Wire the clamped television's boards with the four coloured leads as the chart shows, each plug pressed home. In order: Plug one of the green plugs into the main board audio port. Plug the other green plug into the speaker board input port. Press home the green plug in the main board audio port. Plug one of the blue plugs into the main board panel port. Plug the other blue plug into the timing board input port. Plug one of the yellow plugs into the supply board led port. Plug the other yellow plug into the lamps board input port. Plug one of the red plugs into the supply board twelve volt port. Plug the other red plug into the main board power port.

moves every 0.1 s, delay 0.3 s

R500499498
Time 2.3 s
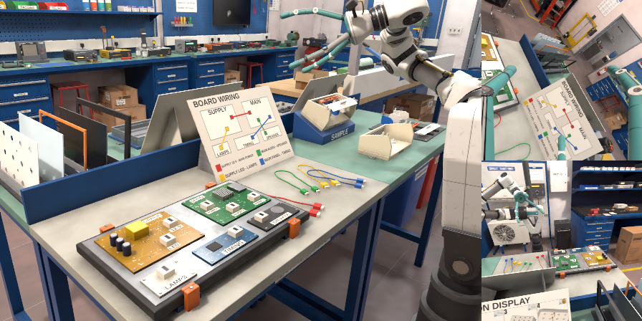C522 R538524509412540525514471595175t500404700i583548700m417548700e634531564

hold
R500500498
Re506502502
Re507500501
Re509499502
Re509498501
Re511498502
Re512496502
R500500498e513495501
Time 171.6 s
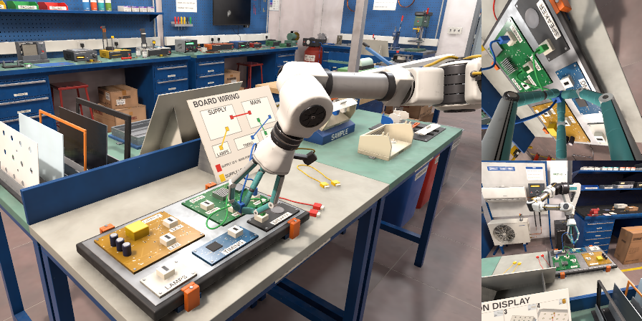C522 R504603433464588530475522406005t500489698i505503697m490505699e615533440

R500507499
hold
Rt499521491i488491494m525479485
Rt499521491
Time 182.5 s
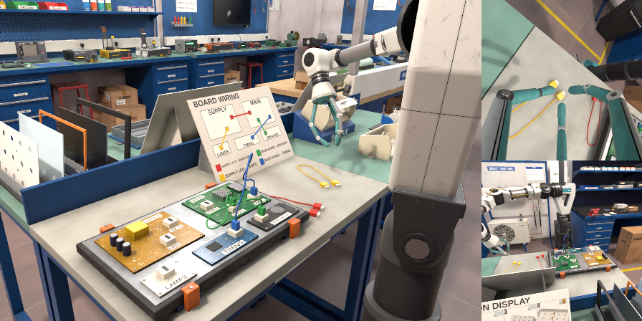C522 R580599542519585450435473429029t500479700i518510699m482511699e624507510

hold
hold
hold
hold
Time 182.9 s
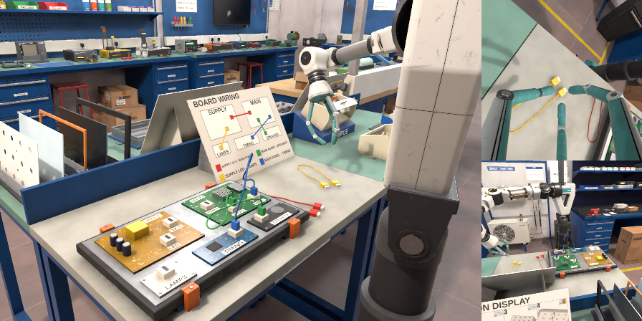C522 R579598543520585451435473429029t500479700i518510699m482511699e622507514

hold
hold
hold
R501499498
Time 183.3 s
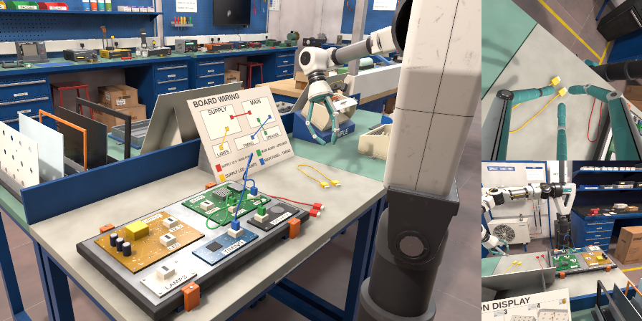C522 R579598543519585451435473429029t500479700i518510699m482511699e621508514

R501504497498500499500
R501511496496500498500
R502524494491500497500
R503535492488500495500
R504544488486500495500
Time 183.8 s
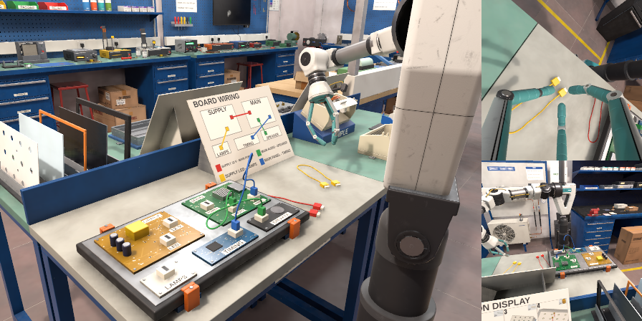C522 R579599543520584450435473429029t500479700i518510699m482511699e621508514

R505547486488500495500
R506543485491500496500
R506536485
R505526487
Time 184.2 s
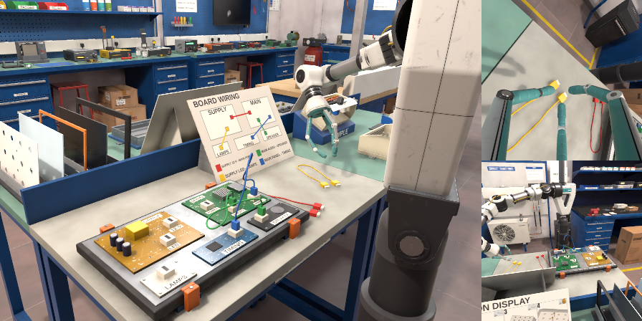C522 R580610540524575439433467433029t500479700i518510699m482511699e612518516

R503517490
hold
hold
hold
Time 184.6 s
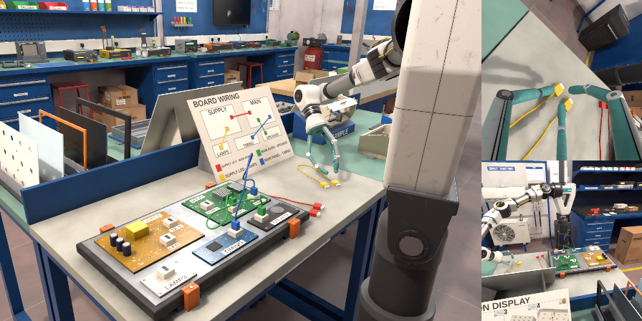C522 R582622536526571434432465435029t500479700i518510699m482511699e605528515

hold
hold
hold
R501498498
hold
R502498497
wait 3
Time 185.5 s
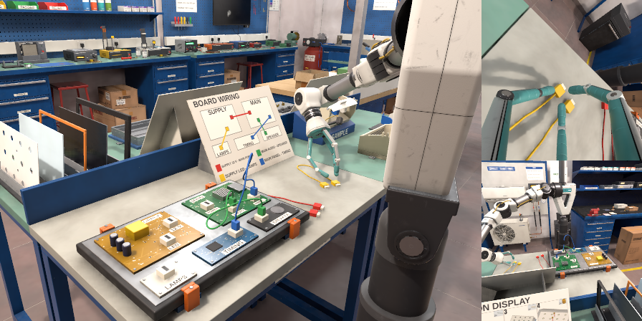C522 R582623536526571435432465435029t500479700i518510699m482511699e605529515

hold
R501500496
R502502493
R503506490500499500500
R504508488
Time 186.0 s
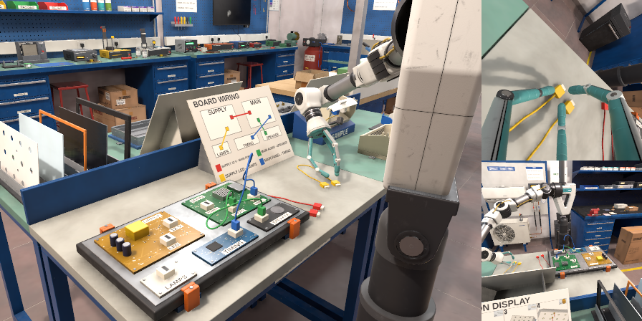C522 R582623535526571435432465435029t500479700i518510699m482511699e606528515

R504509488
R504508490500500500500
R503506492
R502504494
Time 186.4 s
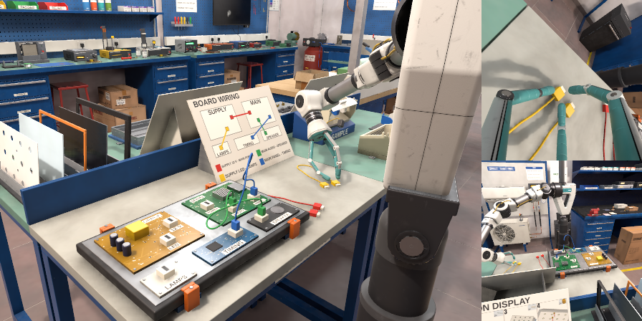C522 R583626533526571435433465435029t500479700i518510699m482511699e607528514

hold
R501500497
hold
hold
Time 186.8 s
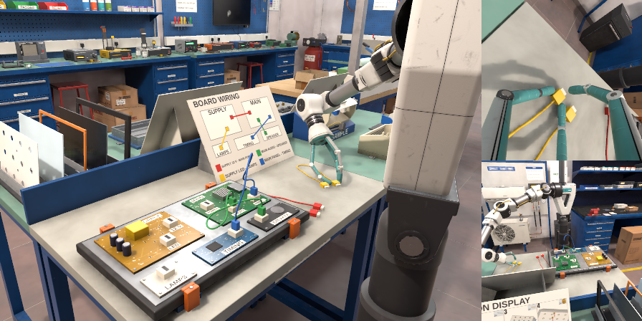C522 R584628531526571434433465435029t500479700i518510699m482511699e608529514

R500500498t500501500i499499500m501499500
Rt500512496i485492495m515491495
Rt500523492i472484488m528484488
Rt500524491i473484487m529482486
Rt500513496i495497498m514483493
Rt500505499i505503503m505487497
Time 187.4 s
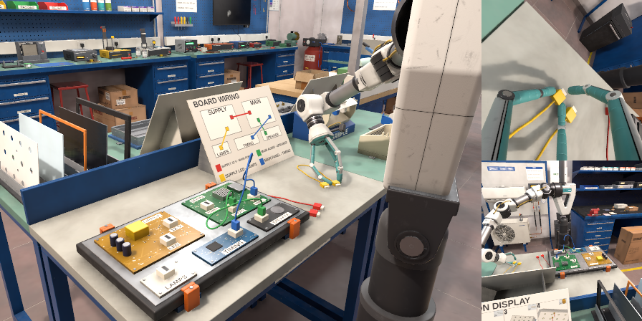C522 R584629531526571434433465435015t500484698i508505696m487511698e608529514

R501498498t500503500i508505505m502488498
R501496498t500502500i510507505m500490499
R501493498t500501500i506503502m499495500
R500491498m501496499
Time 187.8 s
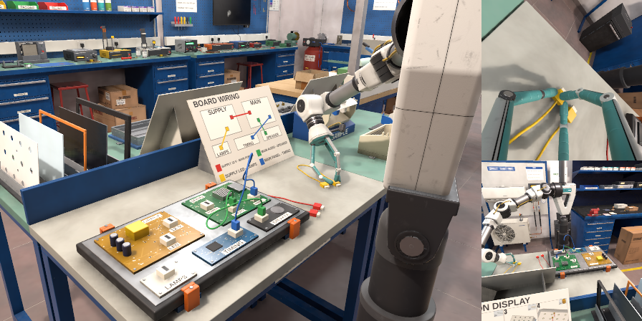C522 R584628531526571434433465435010t500484698i502501694m488511698e608529514

R500489498i501500500
R500489498i501501500m503497499
R501491498
hold
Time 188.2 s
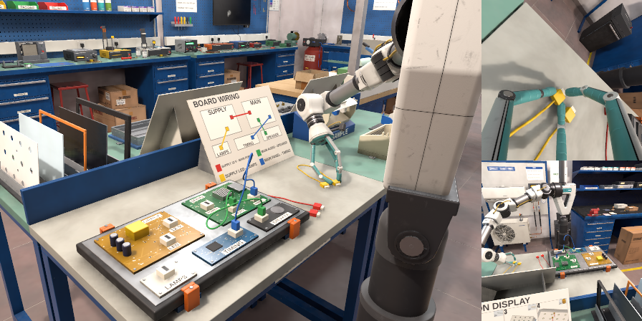C522 R584627531526571434433465435021t500482699i512507698m483509699e609528514

Rt500504499i498499500m505496499
Rm505496498
hold
hold
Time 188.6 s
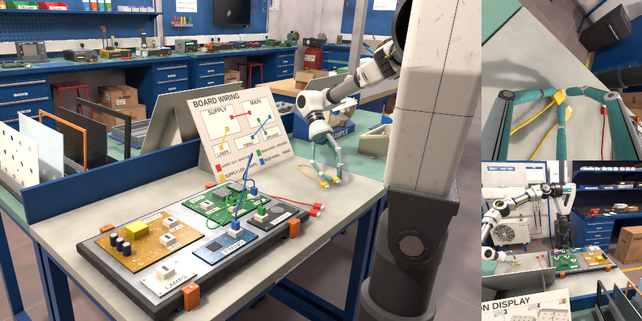C522 R584625531526571435433465435022t500482699i513508698m483509699e610527514

R500496498t500508498i495497498m508493497
R500494497502499501500t500513496i490494496m514489495
R501489497504498502500t500513496i489493496m515488494
R501485496506498503500t500513496i492495497m515485494
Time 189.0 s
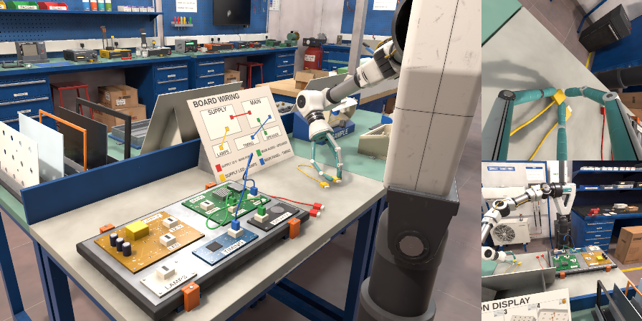C522 R584625531526571434433465435019t500482699i511506698m485509699e610527514

R501479495508497503500t500515495i494497497m516483492
R500475493510496504500t500518494i492496496m519480490
R500469492513495506500t500521493i489494495m523478488
R500464491515495507500m523477488
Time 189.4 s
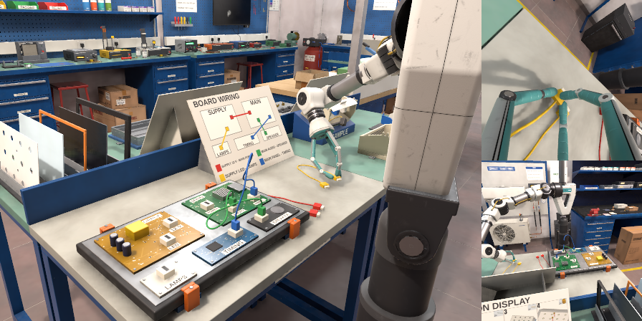C522 R584623531526573437435466433010t500484699i502501695m487511699e613523514

R500459490517494509500t500522492i489494495m525475486
R499454489518493510500t500525490i486492493m528473484
R498450488520492512500t500527489i483490491m531471481
R498446487522491513500t500529488i481490490m533470480e540436468
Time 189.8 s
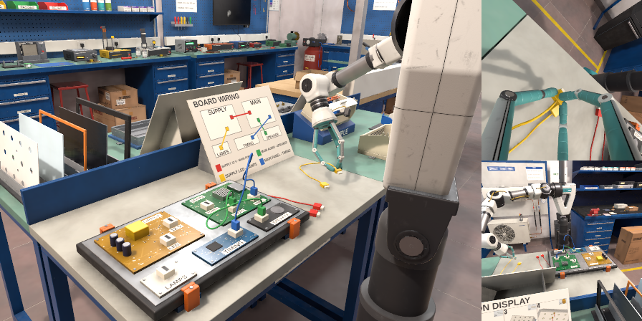C522 R584615530525582449440472425008t500485699i500500694m487511699e623508513

R497444486523491514500m533469480
R497443486523490515500i482491491
R496443486522490516500
R496443486521490517500i483491491m532469480
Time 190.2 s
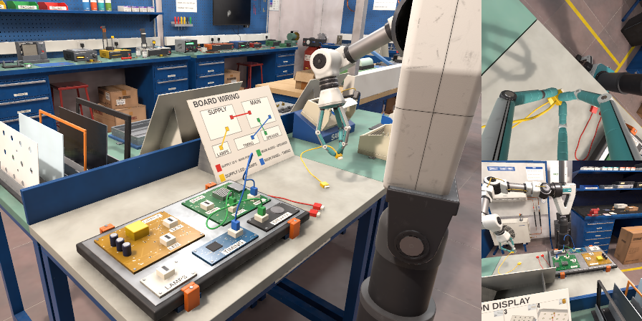C522 R582598528516595475452485414009t500485698i499500693m487510699e639482503

R496444487521490517500
R496445487521490518500e544478433
R496446487521490519500i484492492m532468480e546490429
R496446488520490519500e547503427
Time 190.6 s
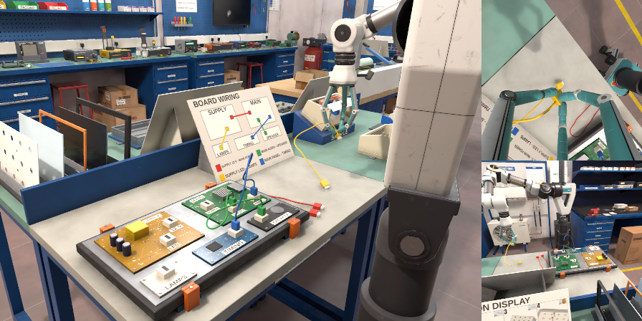C522 R580583526502600498462499407009t500485698i499500693m486510699e649468490

R496446488519491519500e544514428
R494447489518491519500i484493493m531468480e544535433
R490447489516491518500e543561445
R486447489515490517500i485494493m531467479e537577459
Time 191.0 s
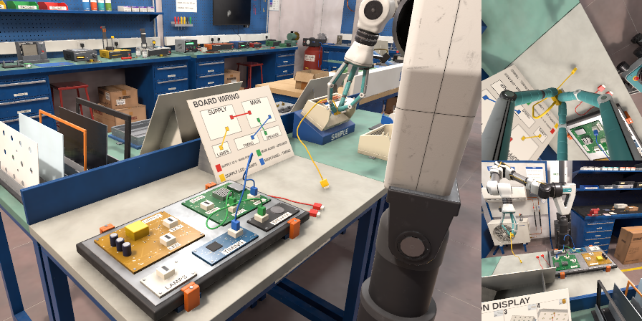C522 R578565524480596520472514405009t500485698i499500693m486510699e664461467

R481449489513490516500e526576475
R476451488511491515500t500526490i489497496m528469482e516571490
R469455487509491513500t500520493i496501500m521472487e507567509
R463458486507491511500t499522492e500549522
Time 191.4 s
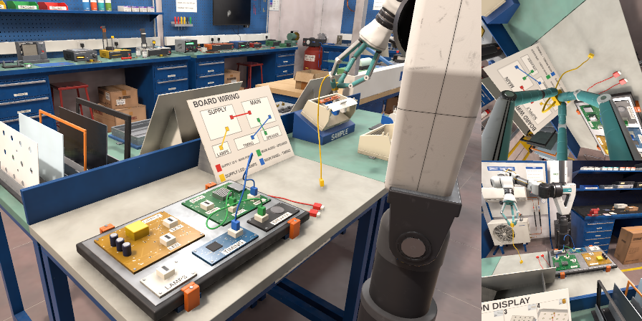C522 R574547522459584535477527407009t500485698i498500693m486509699e678476447

R457463485506491509500m524471485e494528531
R451466484505492508500i497500499
R443471482504492507500
R437475481503492505500
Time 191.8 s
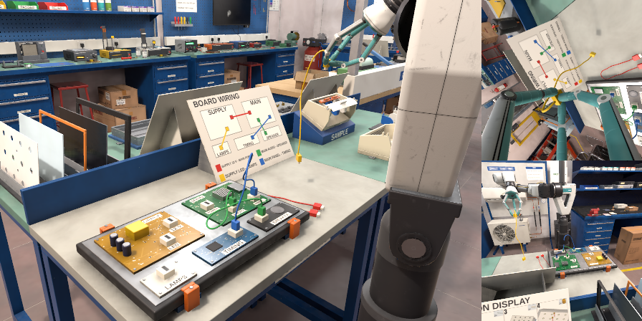C522 R563529517441571538483535408010t500485698i498501694m484509700e681498450

R432481480502492504500
R429486480502492504500t499522491i498498499m526472484e462483567
R426492478502492504500e453489571
R424495477502492504500e445496574
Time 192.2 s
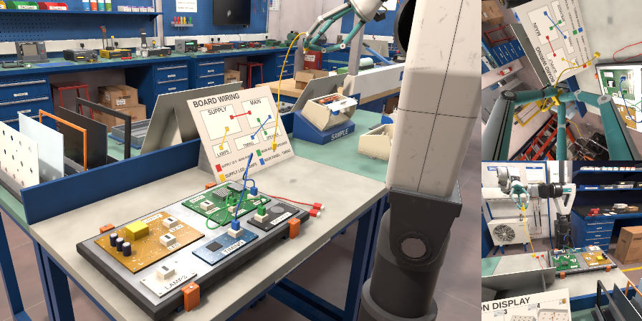C522 R547520512434566536487538408010t500485698i499502694m485509699e677496461

R421499477502492504500e433502575
R420500476501492504500e423512573
R418502476501493504500t499522492i499498500m527472484
R418502475501493504500
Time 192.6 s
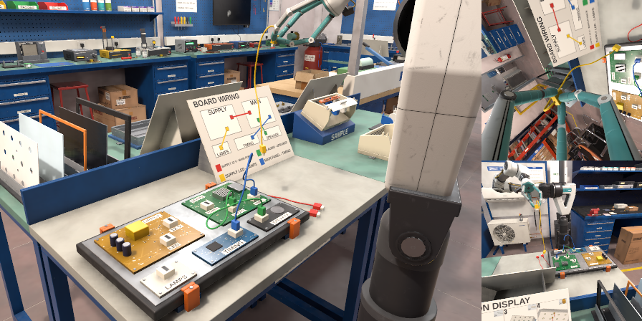C522 R524517505428562531494539408010t500485698i499501694m485509699e662490485

R418504474501493504500
R418505473502492504500
R419506473502492504500
R419506473502493504500t499522492i500498500m527473483
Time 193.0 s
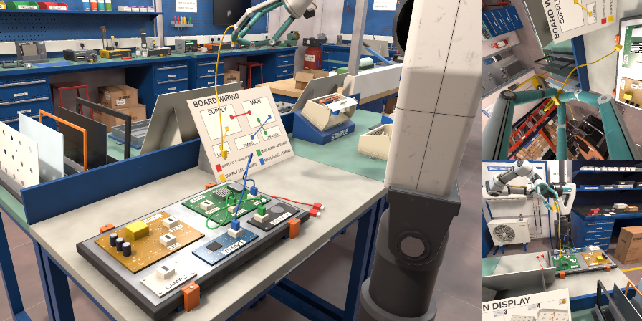C522 R498517498423559526500540408010t500485698i499501694m485509699e633496509

R419506474501493504500t499525490i496496498m531471480e419522508
R419507475501493505500t499528489i493494497m534469478
R419507477501493505500t499530487i489492494m535467476
R421510478501493505500t499528488m533468478
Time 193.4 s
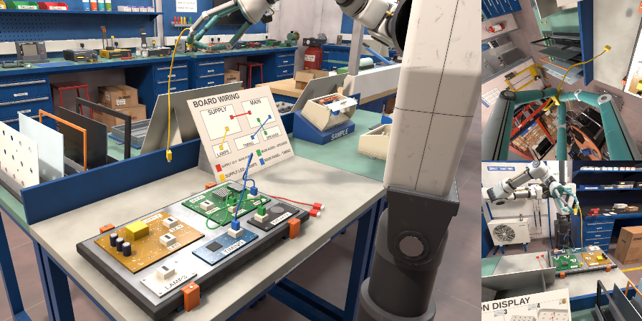C522 R471519489419556519507541409010t500485698i499501694m485509699e600506519

R424514481501493504500t499528489i490493495
R429519483501494504500t499528488m532467478
R437525485501494504500t499528488
R445531486501495503500t499528488e467519487
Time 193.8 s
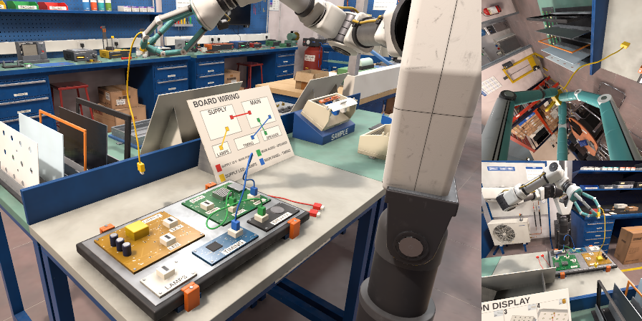C522 R444522481416552513512542410009t500485698i499501694m486510699e574513518

R456536486500494502500t499528488i491494495
R466540485500493501500t499528489i491494496
R479544484500492499500t499528489i492494496
R491546481500490498500t499521492i500498500m524472485
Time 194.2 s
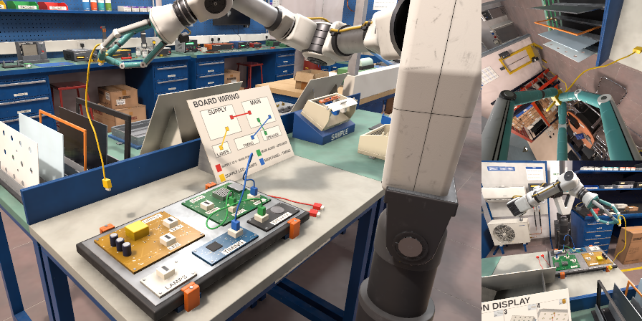C522 R421530476413549507517543412009t500485698i499501694m486509699e557519513

R505549478500488496500t499520493i501499500m522474486
R516551475500487495500t499520493m524473485e515514502
R527552472501485493500t499523491m526472483
R536552469502483492500t499523491i499499500
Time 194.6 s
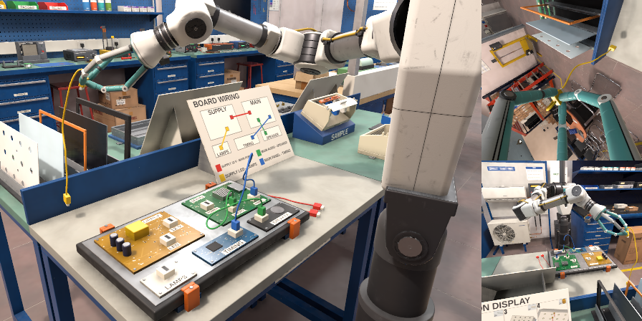C522 R412544470414550500525543413009t500485698i499501694m486510699e553525510

R543550465502480490500t499523492m526472484
R549548462503478489500t499522492m525472484
R552545458504476488500t499522492
R554543456505476487500t499523492
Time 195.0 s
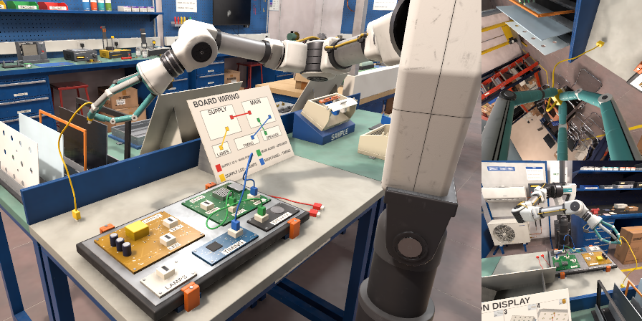C522 R419561461418556487542542419009t500485698i501501694m487510699e558530511

R553542457505476488500t499526490i495497498m529469481
R550543459505477489500t499524491i497498500m527470483e509506500
R546542464505479490500t499521492i499499500m523472485
R541540468505482491500t499521493
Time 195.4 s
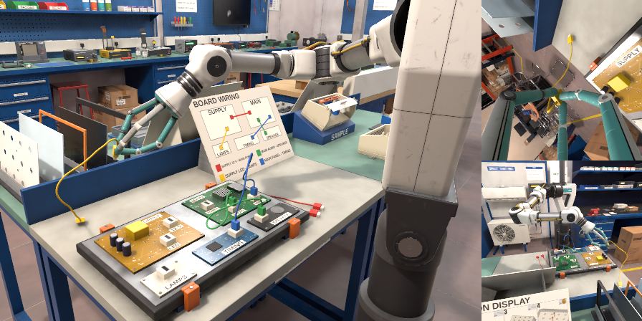C522 R439580446434568469568537437009t500485698i501501695m487510699e565533512

R536537472505484493500t499523492m526471484
R531533475505486494500t499523492
R525529480504489495500t499523492m525471484
R520525485503491496500t499523492
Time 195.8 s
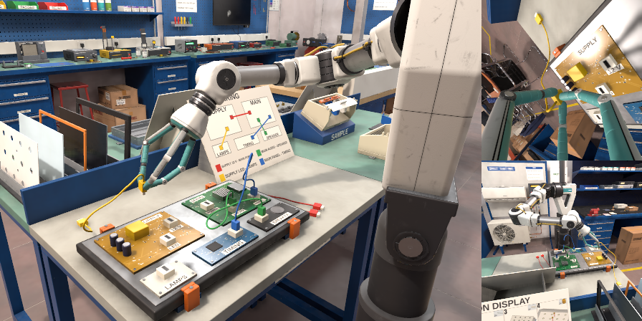C522 R455594435450577460584532457009t500485698i501501695m487510699e566536511

R514521489502494497500t499523492
R509516493502496498500t499523491
R505512496t499523491i498499499
R502508497t499523492
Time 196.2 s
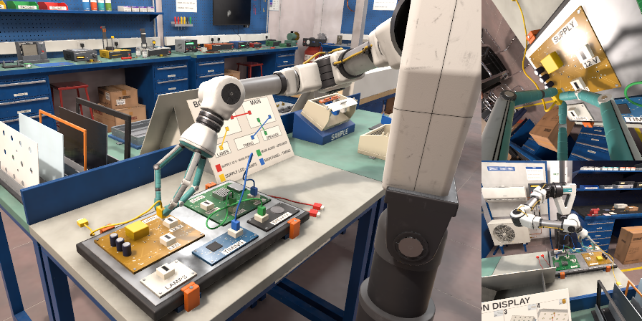C522 R463603429459581458590530468009t500485698i501501695m487510699e566538510

R501504498t499523492
Rt499523492
Rt499523492
Rt499523492
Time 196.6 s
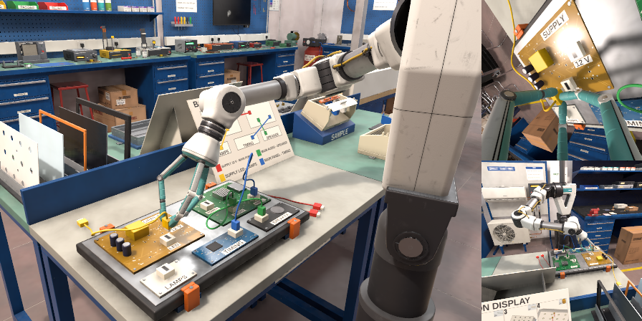C522 R465608428461582458592528472009t500485698i501501695m487510699e565540509

Rt499523492i498500500
Rt499523492
R500502499498501501500t499523491
R500506500495502501500t499523491
R500509501494502501500t499523491
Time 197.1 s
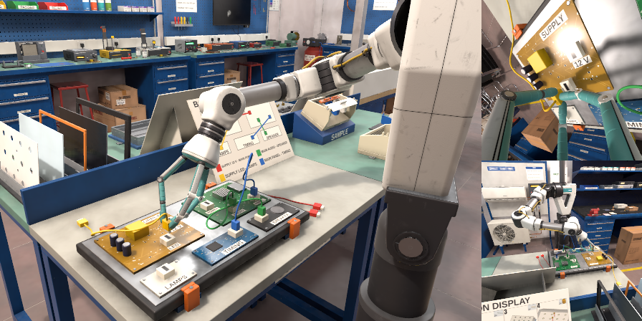C522 R465609427462582458592528472009t500485698i501501695m487510699e565540509

R500507501t499522491
R500505500t499522492
R500504498t499522492i498499499m524471485
R501505498
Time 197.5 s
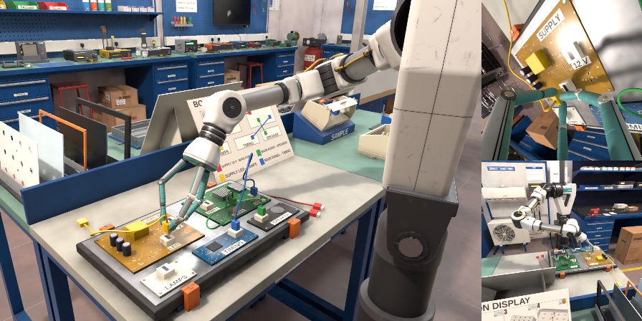C522 R465611428460580454591528469009t500485698i501501695m487510699e567541509

R501505498
R501504499
Rt499524491i496498499m526470483
Rt499527489i493496497m530469481
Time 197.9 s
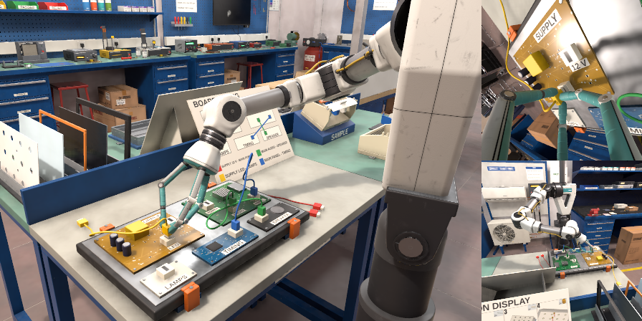C522 R465612428460579454591528469009t500485698i501502695m487510699e568542509

R500502498t499528488i490494495m532467479
Rt499528488i488493494
Rt499528489i489494495m531467479
Rt499528489
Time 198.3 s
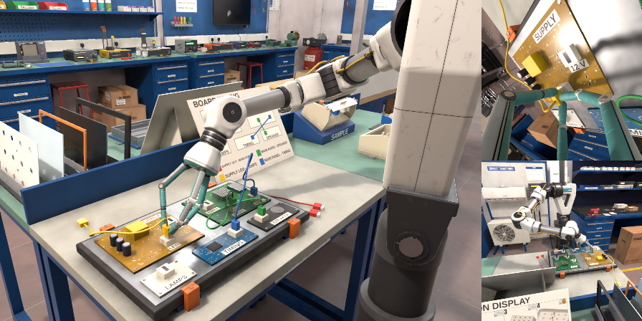C522 R465613428460579453591528468009t500485698i500501694m487510699e568543509

R500503498501500499500t499528489
R500505498t499528489m531466479
R500506498t499528489
R501507498502500499500t499528489
R501508498502500498500t499528489i491495496
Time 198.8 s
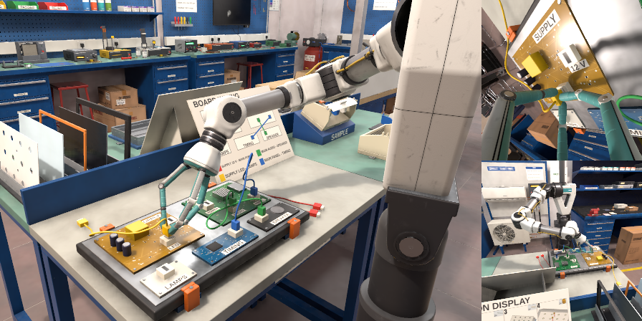C522 R465613428460579454591528469009t500485698i500501694m486510699e568543509

R500509497t499528489
R500510498502500498500t499528489
R500511498t499528489i492496497
Rt499528489
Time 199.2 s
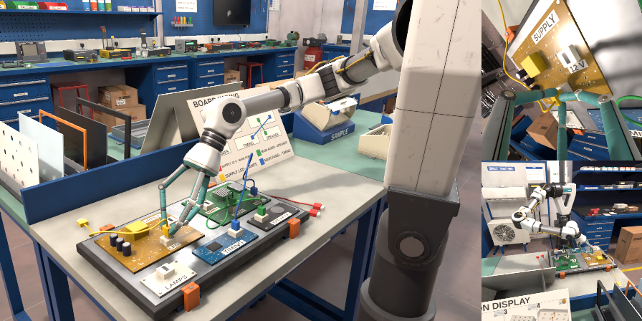C522 R465614428460580455591527469009t500485698i499501694m486509699e567543508

Ri480487488m537478481
hold
hold
Ri484488491m530476483
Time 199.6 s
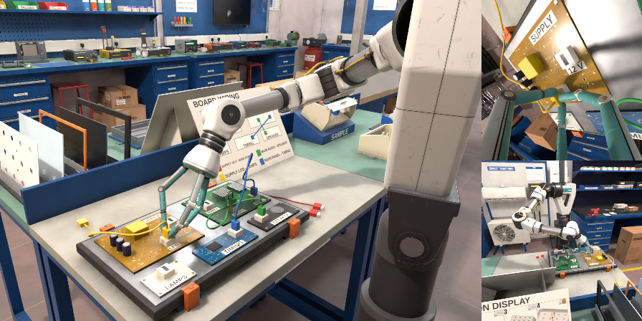C522 R465615428461580455591527469009t500485698i499501693m485509699e567543508

Rt500518493i496498499m514487492
Rt500507498i507504507m499493500
Rt500502500i513508510m493496503
Rt500497502i518511512m487500505
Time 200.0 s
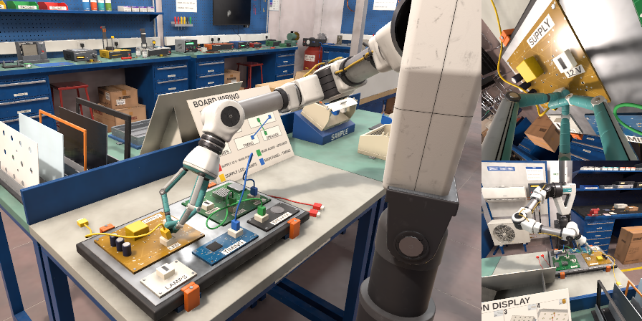C522 R465616429461581456591527469009t500498694i484490683m512501689e567543508

Rt500493503i523514513m482503506
Rm484502505
R499502495
Rt500502501i513505508m497495502
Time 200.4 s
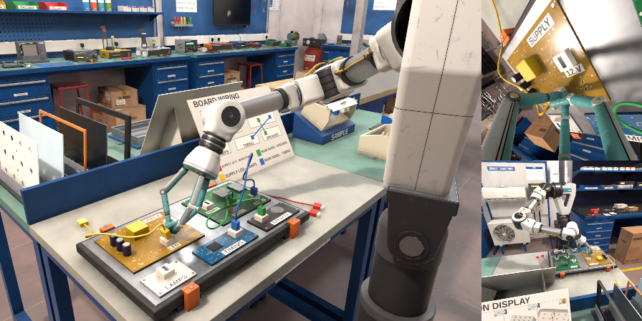C522 R465616429461581456591527469006t500496695i486492685m507503692e567543508

Ri511504507m499494501
R498502495500500499500t500503500i510503507m500493501
Rt500506499i508502505m503491499
Rt500505499m502492499
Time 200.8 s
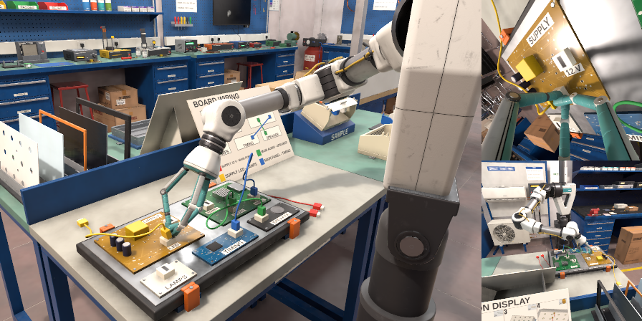C522 R466616429461581456591527469002t500495696i489496689m501507694e567543508

Rt500503499i511504506m500494500
R500500496t500496501i517507508m493498502
R501498497t500487502i526512509m484503504
R501496497t500482503i531515510m479506505
R501495498t500482503i529515509m479506504
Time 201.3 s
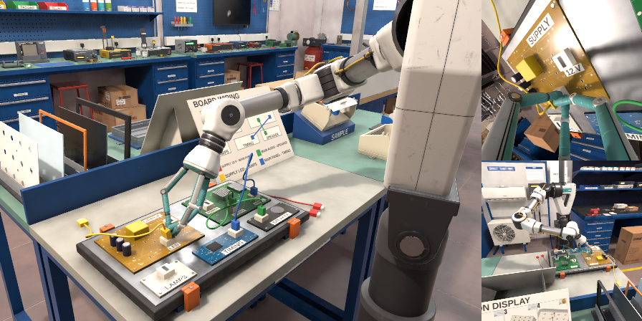C522 R466616429462581456591526469002t500495697i489496690m502506695e566543508

R499495497t500484503m487503502
Rt500496500m496500500
Rt500502500m500499500
Rm502499500
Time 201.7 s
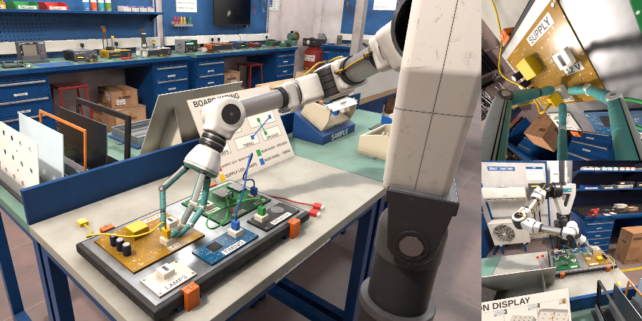C522 R466615428462581456591526469032t500476700i518511699m481513700e567543508

Rt500502500
hold
hold
hold
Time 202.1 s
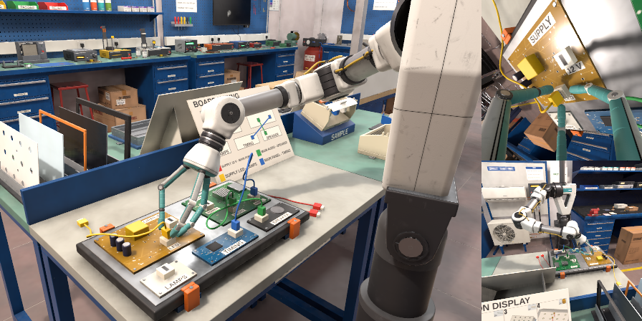C522 R466615428462581456591526469033t500477700i520511700m480511700e567543508

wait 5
R501500499
hold
hold
hold
R499498497503499499500
R498497495505499498500
R496495491509498496500
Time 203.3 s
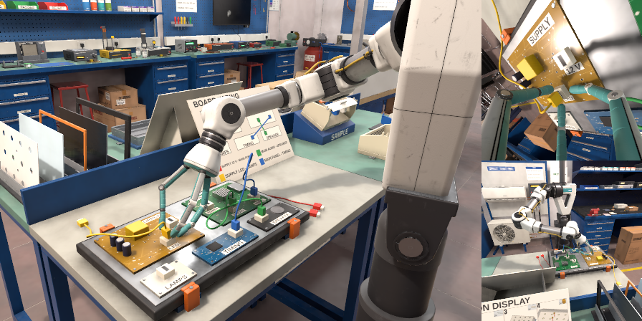C522 R466615429462581456591526469033t500477700i520511700m480511700e567543509

R494495489512498494500
R494494490512498494500e467489494
R495495492510499495500
hold
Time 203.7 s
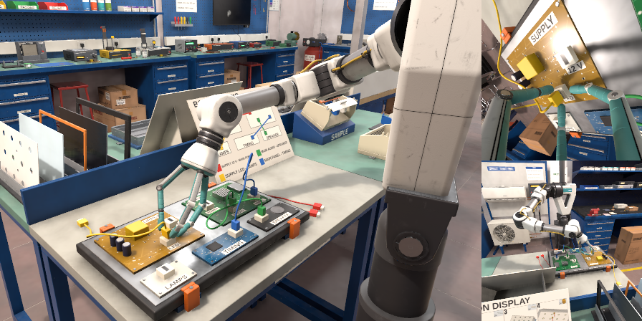C522 R466614428465585460593525472033t500477700i520511700m480511700e564542508

R500498497504500498500
R501499498
hold
R500499499500500500500
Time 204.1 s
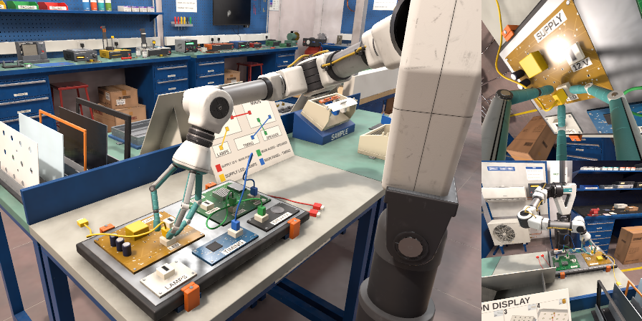C522 R464614426469590469594523475033t500477700i520511700m480511700e554539506

hold
hold
Rt500506500i496497500m505497500
hold
